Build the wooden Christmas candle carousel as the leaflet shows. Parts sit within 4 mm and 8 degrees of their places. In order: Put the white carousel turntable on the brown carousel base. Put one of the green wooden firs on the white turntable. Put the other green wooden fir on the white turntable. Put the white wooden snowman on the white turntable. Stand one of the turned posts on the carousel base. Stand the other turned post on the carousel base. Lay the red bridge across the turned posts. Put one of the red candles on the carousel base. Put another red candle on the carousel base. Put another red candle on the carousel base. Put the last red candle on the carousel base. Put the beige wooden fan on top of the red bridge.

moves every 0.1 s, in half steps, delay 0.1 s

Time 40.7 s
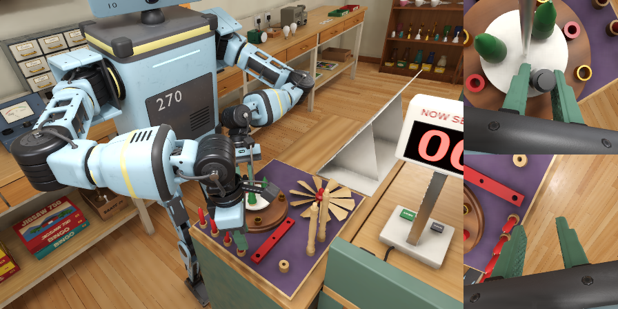C535 R490626348513599499495499400035e406568357 L493646409504586450400500492024e547604490

hold
L500502500500500500513
hold
hold
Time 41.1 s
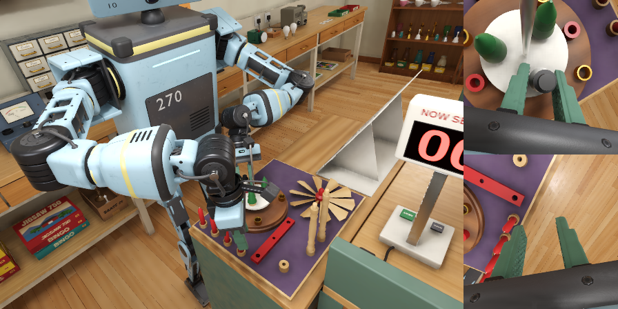C535 R490626348513599499495499400035e406568357 L493647409504586450400500492037e547604490

hold
L500498500
hold
hold
hold
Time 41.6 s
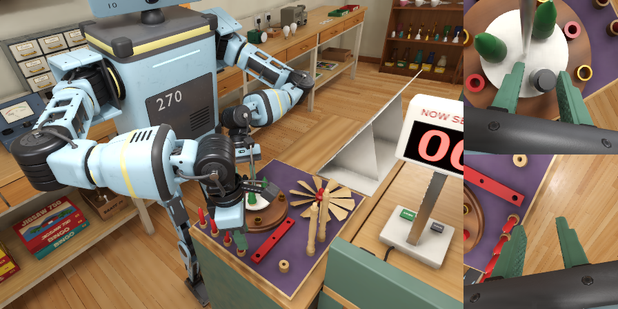C535 R490625348513599499495499400035e406568357 L493647409504586450400500492037e547604490

L500478500
L500454500
L500438500
L506434503502498500500e510460488
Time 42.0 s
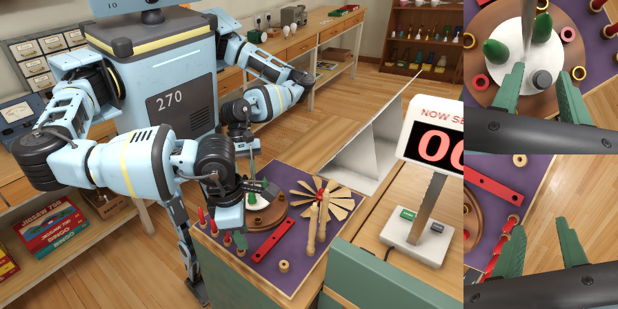C535 R490625348513599499495499400035e406568357 L493640409504586449400500492037e548602489

L526430511506496501500e520452500
L550434518510496502497
L570442509514494503500
L581446491516492503500
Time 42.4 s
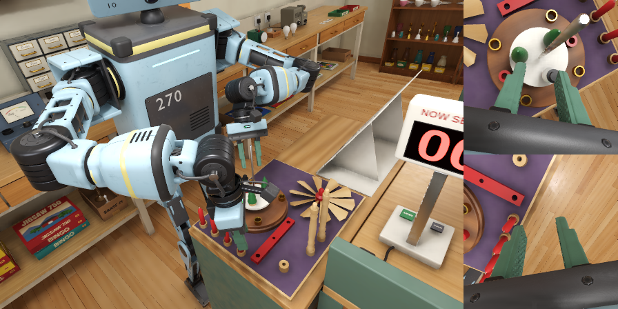C535 R490626348513599499495499400035e406568357 L503624412505589455401500488034e553590491

L581462460516492501500
L577476435518492501500
L570484420518492503500
L565486415516492503500
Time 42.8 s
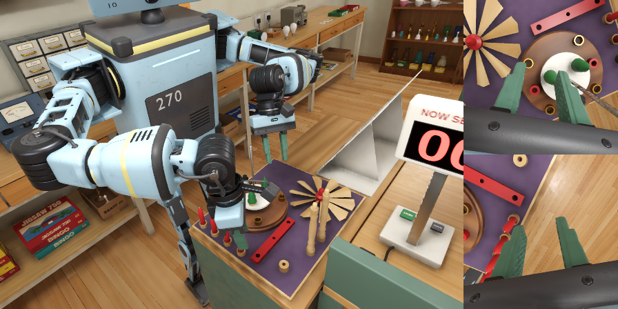C535 R490626348513599499495499400035e406567357 L520618400505595468402500483034e552583484

L558486417514492503500
L553488423512492502500
L548490430510492502500
L542492439510494500500
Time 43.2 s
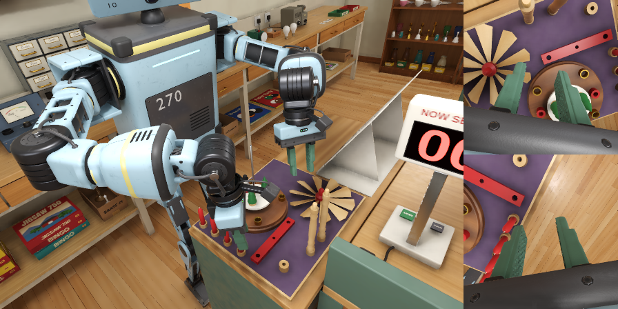C535 R490626348513599499495499400035e406567357 L532615383504598478403499477034e543576470

L539494444510496500500
L536494452508496501500
L530498461506496501500
L522500470504496499500
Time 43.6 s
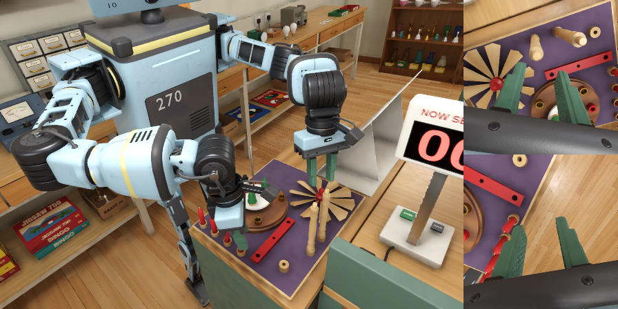C535 R490626348513599499495499400035e406567357 L539614373503599486403499474034e529569457

L511500484
hold
hold
hold
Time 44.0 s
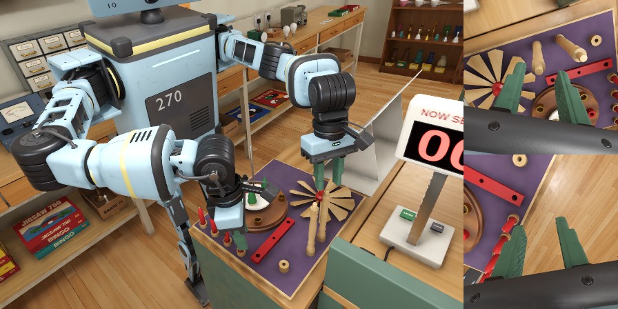C535 R490626348513599499495499400035e406567357 L540614371504599486404500473034e525567454

hold
L500516498
L500532498
L500548500
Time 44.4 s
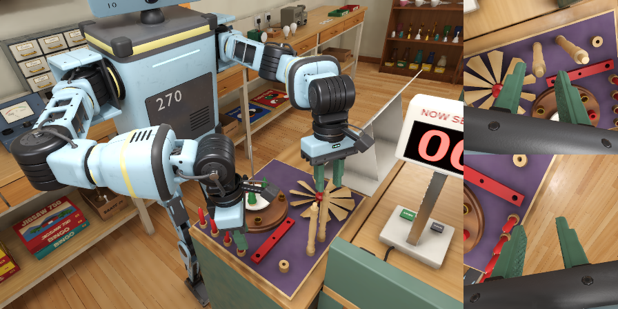C535 R490626348513599499495499400035e406567357 L540617370504599486404500473034e524569454

L502554498
L502550500
L498538500
L500524500
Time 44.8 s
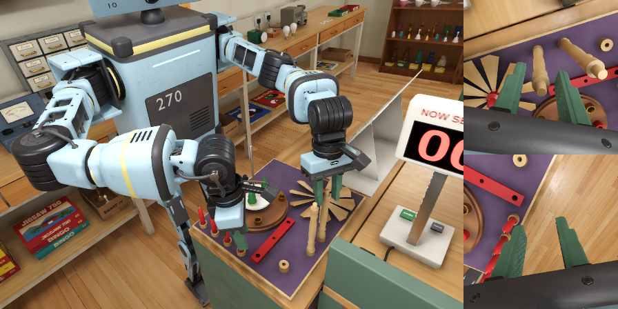C535 R490626348513599499495499400035e406567357 L541628370504599486404500473034e524575454

L500514500
L500506500
hold
hold
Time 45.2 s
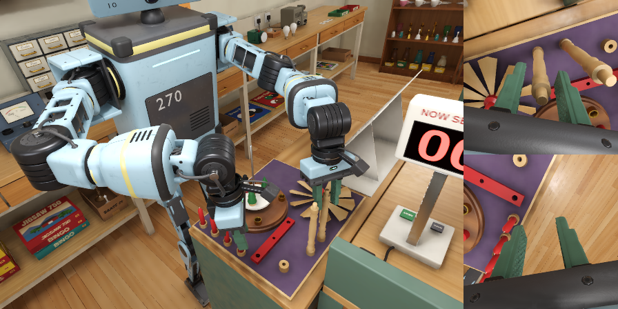C535 R490625348513599499495499400035e406567357 L541630370504599486404500473034e524576454

L500500500500500500466
hold
hold
hold
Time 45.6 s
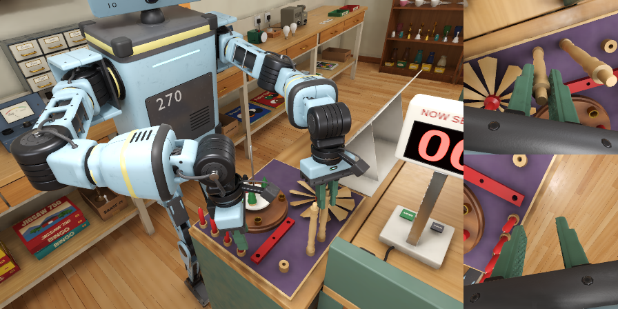C535 R490626348513599499495499400035e406567357 L541630370504599486404500473017e524576454

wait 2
L500482500
L500466500
L497462507e522480512
L488470520
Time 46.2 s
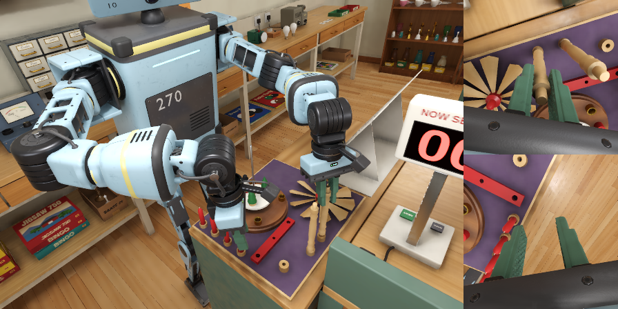C535 R490625348513599499495499400035e406567357 L540625370504599486404500473017e526573455

L479474535
L470478549
L462480562
L453476575
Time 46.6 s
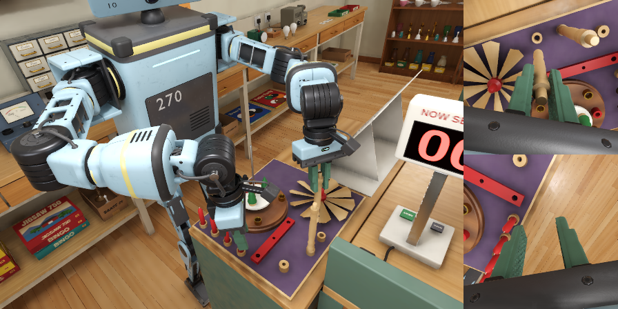C535 R490626348513599499495499400035e406568357 L535619379505599486404501473017e539575465

L448476584502500500500
L445476587e545506553
L445478585e536502547
L448482584
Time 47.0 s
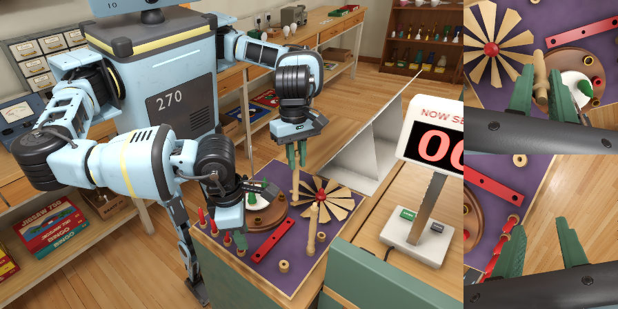C535 R490626348513599499495499400035e406568357 L524614397505599486404501473017e549577477

L451490578
L452504572e522500535
L461516558e519490528
L477526534e511500518
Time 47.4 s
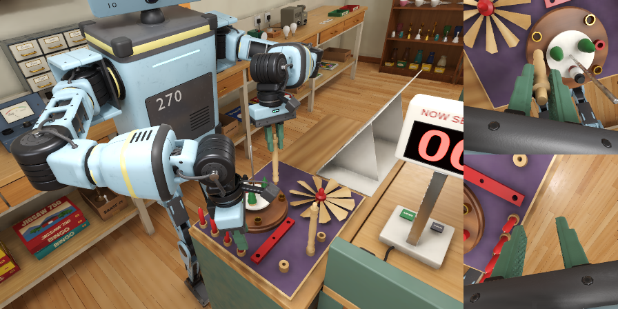C535 R490626348513599499495499400035e406568357 L514613413505599486404501473017e553577485

L489528516e504510511
hold
hold
hold
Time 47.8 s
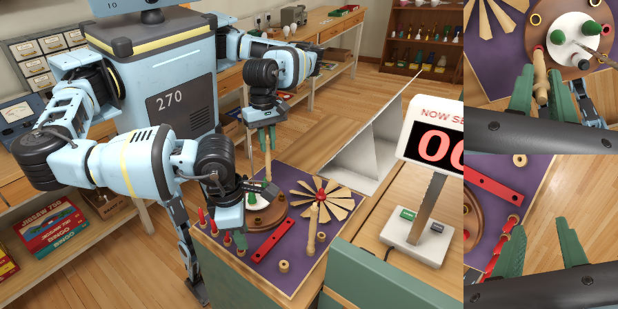C535 R490625348513599499495499400035e406567357 L512617417504599486404500473017e554578486

hold
L500506498
L498512498
L498512500
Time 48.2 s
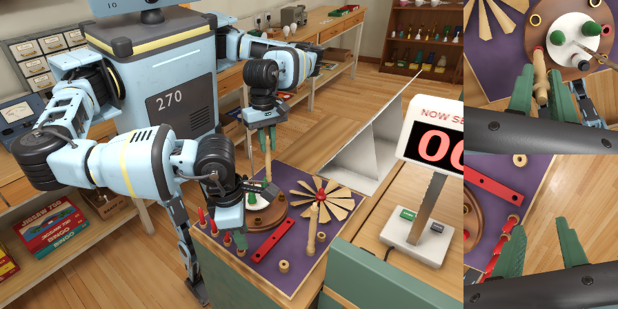C535 R490626348513599499495499400035e406568357 L511619416504599486404500473017e554579486

L500508500
L500508500
L500510500
L500516500
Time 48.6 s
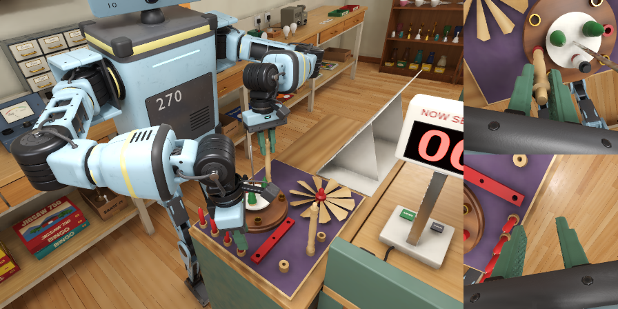C535 R490626348513599499495499400035e406567357 L511620416504599486404500473017e554580486

L500520500
L500514500
L500506500
L500504500
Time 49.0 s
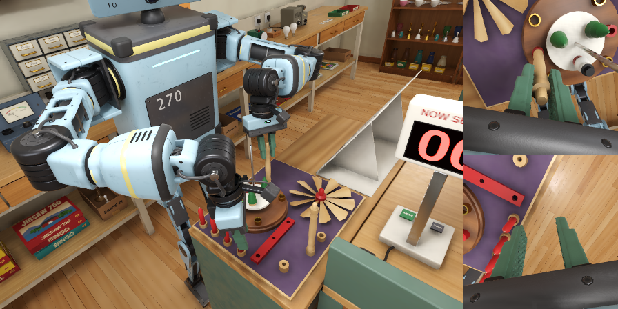C535 R490626348513599499495499400035e406567357 L511623416504599486404500473017e554582486

L500502500
hold
hold
L500500500500500500515
hold
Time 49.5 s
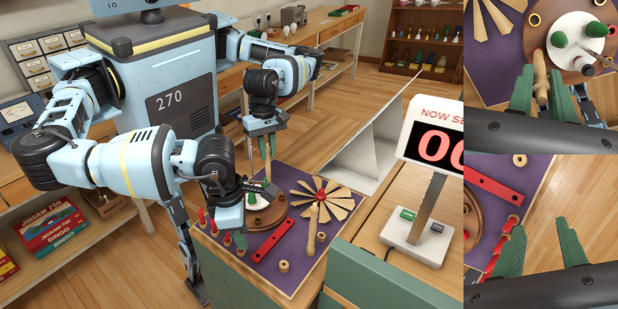C535 R490626348513599499495499400035e406567357 L511624416504599486404500473017e554582486

hold
hold
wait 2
R521494506 L500480500
R544488514 L500458500
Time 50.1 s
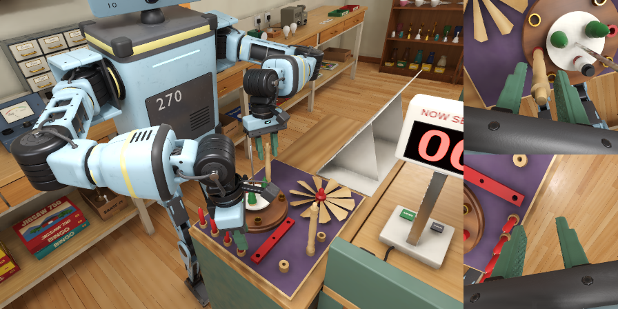C535 R490626348513599499495499400035e406567357 L511624416504599486404500473032e554582486

R570480526 L502442500
R585476532e586484528 L504440503500500500504
R595472536e595480538 L520440512498500500500
R599470535e599484549 L542444524e524454537
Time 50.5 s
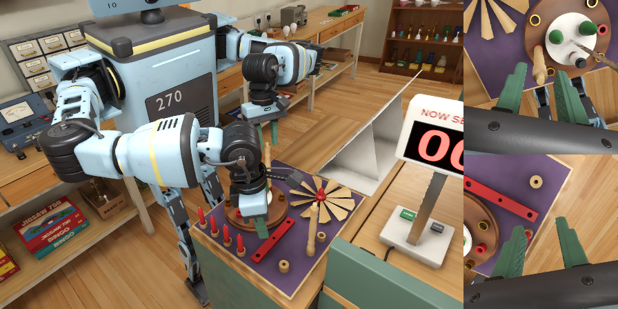C535 R504622353513599499495500400035e419566361 L512612417504599486404500473034e554576485

R597472535e599488559 L566456537498500500500e533452563
R592474532 L583470544e532470577
R575482522 L587482547498500500500e528490581
R554490514 L583486544
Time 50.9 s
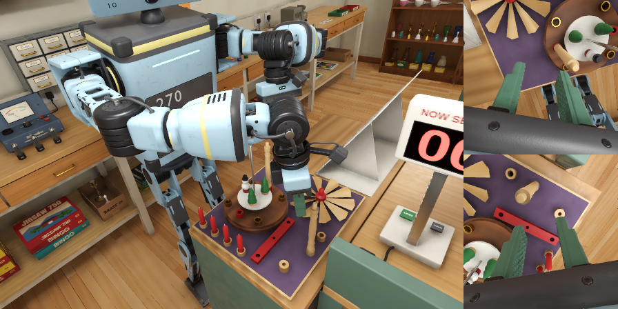C535 R527615361513599499495500400035e445563377 L527602425505599484404500473036e561568502

R526496505 L565490533498500500500
R506500501 L547492523498500498500
L522496510
hold
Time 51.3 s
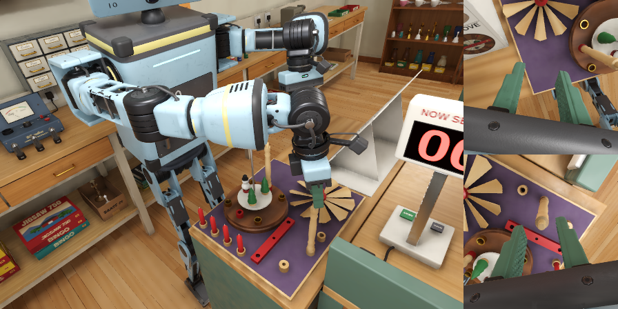C535 R532614362513599498495499400035e449562381 L540600432505598483404501473036e563568511

hold
hold
R502522500
R502546500
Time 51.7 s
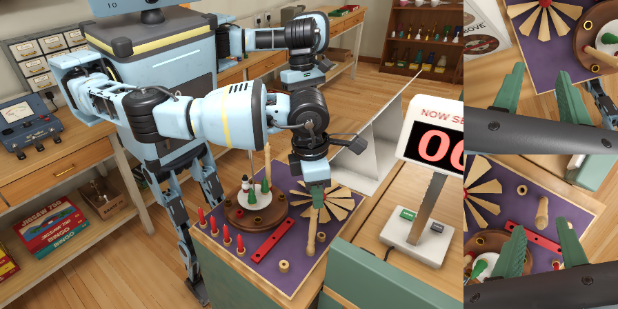C535 R532616362513599498495499400035e449563381 L540600432506598483404501473036e563567511

R500562500 L500502500
R500560500
R500544500498500500500
R500524500
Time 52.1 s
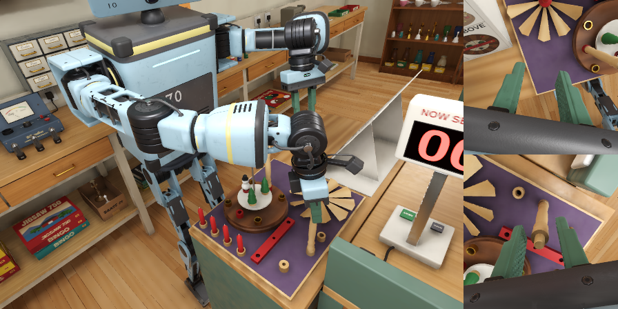C535 R532628362513599498495499400035e449570381 L540600432506598483404501473036e563568511

R500510500
hold
hold
R500500500500500500465
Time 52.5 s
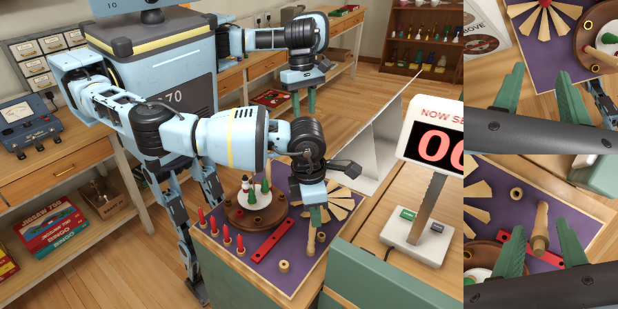C535 R532629362513599498495498400035e449571381 L540600432506598483404501473036e563568511

hold
hold
hold
hold
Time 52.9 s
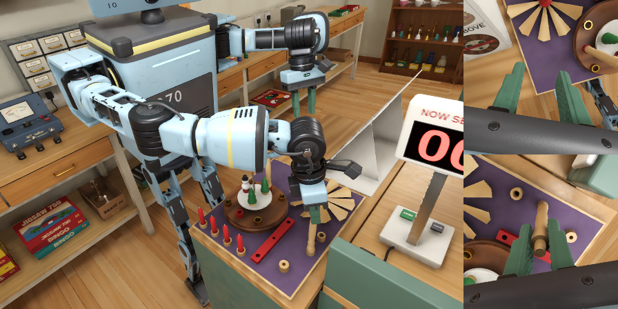C535 R532629362513599498495498400017e449571381 L540600432506598483404501473036e563568511

hold
R500482500
R500466500
R493462505
R484470511
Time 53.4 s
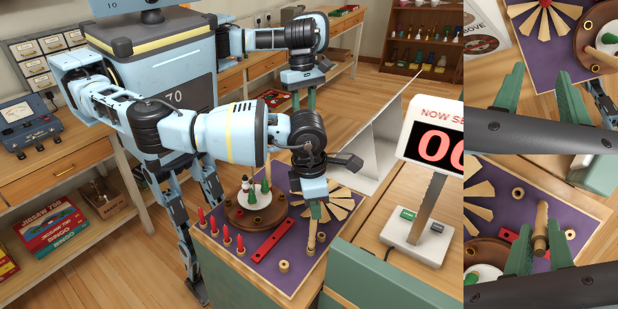C535 R532624362513599497495498400017e449569381 L540600432506598483404501473036e563568511

R465470524e455476459 L500500500
R446470537e437474447
R430472548e427476445
R421474554e426480449
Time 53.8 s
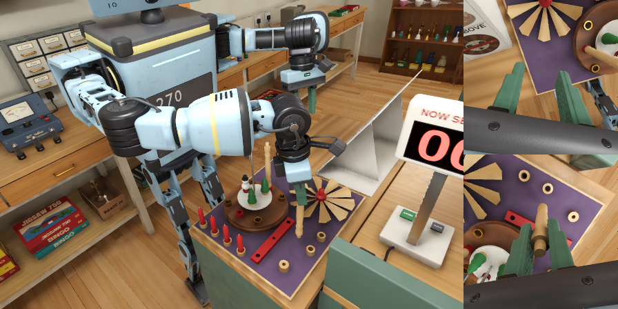C535 R521617370514599497495498400017e435563370 L540600432506598483404501473036e563568511

R418472556e429482458
R418474558e433484467
R416476559e438484474
R416482557e443486479
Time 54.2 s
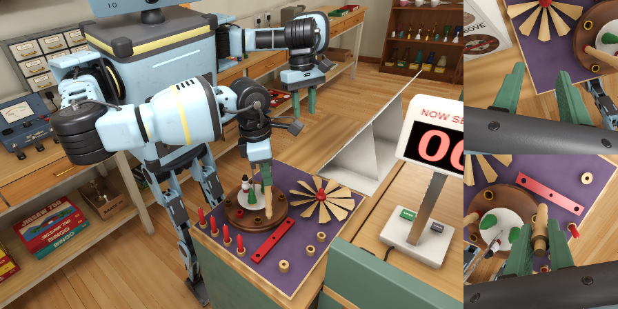C535 R503612382514599497495498400017e420559362 L540600432506598483404501473036e563567511

R424498555e450494482
R434514549
R455528532
R477534516
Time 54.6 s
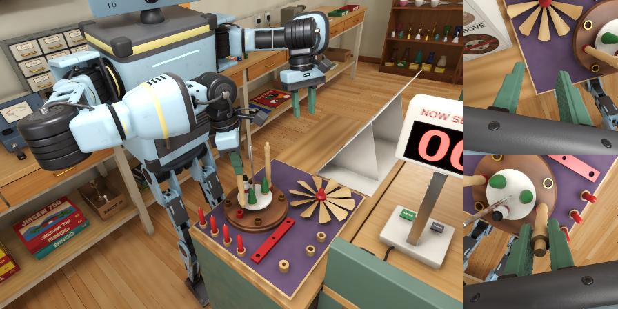C535 R489614392514599497495498400017e411559359 L540600432506598483404501473036e563568511

R493526507
hold
R500500500502500500500
hold
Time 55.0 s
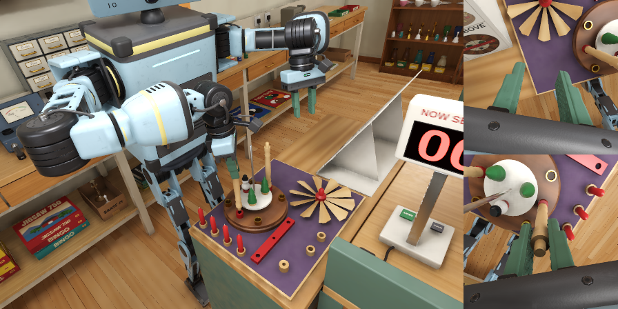C535 R488617393514599498495498400017e411561359 L540600432506598483404501473036e563568511

hold
R500506500498500500500
R500512500
R500512502498500500500
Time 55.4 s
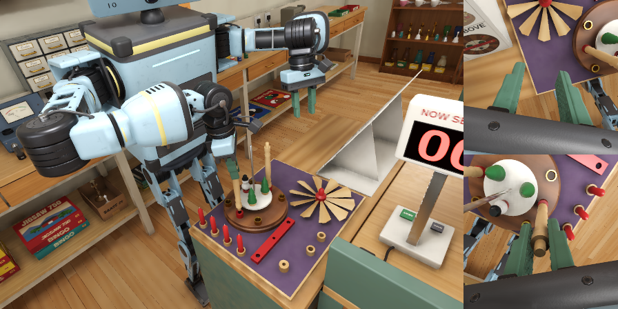C535 R488618393514599498495498400017e411562359 L540600432506598483404501473036e563568511

R500508500
R500508500
R500510500
R500516500
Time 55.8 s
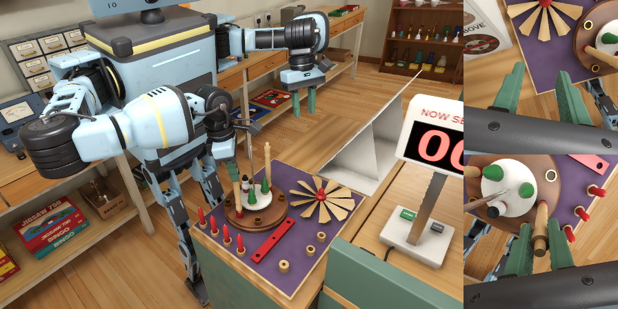C535 R488620393514599497495498400017e411563359 L540600432506598483404501473036e563568511

R500520500
R500514500
R500506500
R500504500
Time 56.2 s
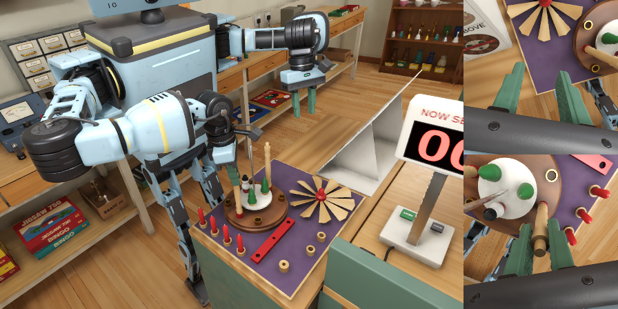C535 R488623393514599497495498400017e411564359 L540600432506598483404501473036e563568511

hold
hold
R500502500500500500515
hold
hold
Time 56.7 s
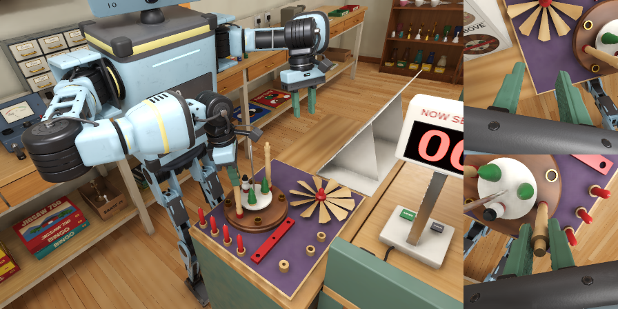C535 R488624393514599497495498400032e411565359 L540600432506598483404501473036e563568511

hold
R500498500
hold
hold
hold
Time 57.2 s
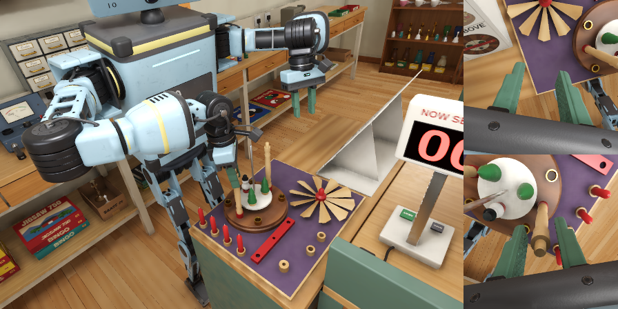C535 R488624393514599497495498400032e411564359 L540600432506598483404501473036e563568511

R500478500
R500454500
R502440500e500464502
R505442497500496502500e504464503
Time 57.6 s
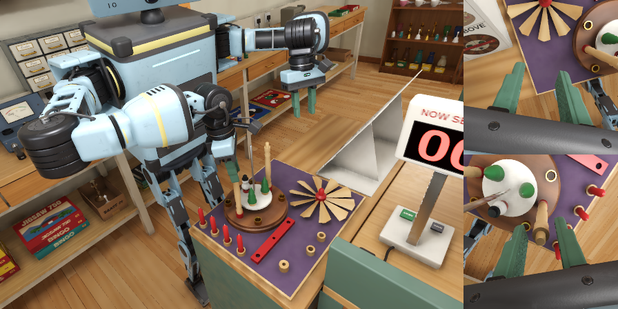C535 R488617393514599497494498400032e411562359 L540600432506598483404501473036e563567511

R517450485499486504500
R534468472501476504500
R542500459501470504500
R542534451499466506500
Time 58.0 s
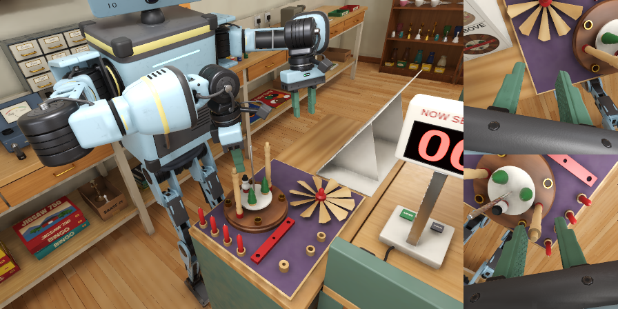C535 R494609387511599499510498401032e415557360 L540600432506598483404501473036e564568511

R538560450499464506500
R533574453499462506500
R528582460497462506500e529536509
R522582468497462504500e526532511
